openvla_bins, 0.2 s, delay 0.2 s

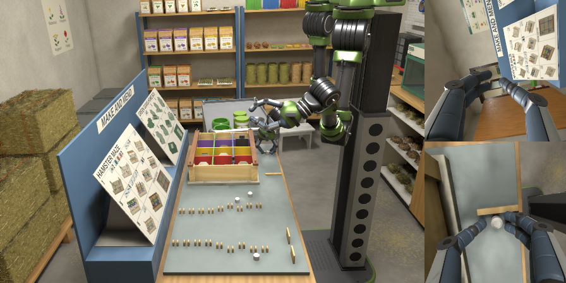R 293 51 1864, 13 79 60, 99 -8 -10, 30, tips 0 -24 145, 12 23 146, -12 23 146. L 137 -90 1149, -99 -2 16, -1 100 8, 12, tips 0 15 145, 12 -14 147, -12 -14 147. Base. Camera 1710, -4 -91 -40

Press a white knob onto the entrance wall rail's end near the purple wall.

128 128 128 128 128 128 42 128 124 128 128 133 128 128 133 128 128 128 128 128 128 128 25 128 128 128 128 128 128 128 128 128 128 128 128
